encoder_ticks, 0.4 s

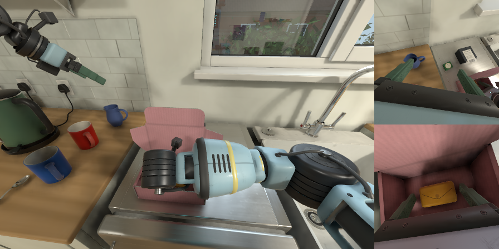R joints 111 1 -90 99 -129 95 97, 489 84 38, 52 1 -85, 1 -100 0, 107. L joints 149 61 -94 84 -75 68 -5, 630 367 329, 62 -34 -71, -49 -87 -1, 110. Torso joints 379. Base. Camera 212 9 449, 82 8 -57, 10 -100 0
3316,2055,1020,3179,585,3127,3149,107,3740,2739,974,2998,1198,2822,1994,110,379,0,0,2048

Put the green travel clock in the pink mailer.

3395,2140,1095,3290,681,3191,3138,108,3623,2678,971,2941,1308,2801,1730,103,379,0,0,2048
